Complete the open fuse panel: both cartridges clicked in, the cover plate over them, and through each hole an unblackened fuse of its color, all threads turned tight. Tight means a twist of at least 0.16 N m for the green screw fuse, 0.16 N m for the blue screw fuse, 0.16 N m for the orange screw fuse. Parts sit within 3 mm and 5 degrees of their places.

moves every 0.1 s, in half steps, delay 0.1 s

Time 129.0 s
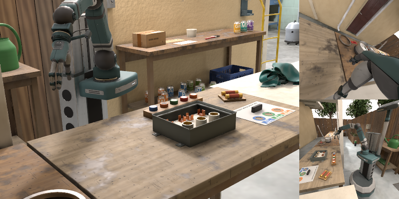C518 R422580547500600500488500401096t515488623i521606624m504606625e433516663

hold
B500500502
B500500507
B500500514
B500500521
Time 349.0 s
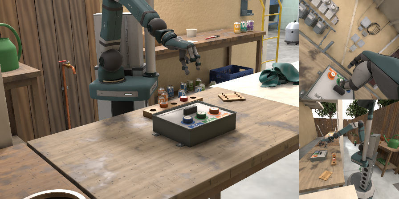C518 R535580578525591466553458426030t514516624i515578626m506543574e456509680

done
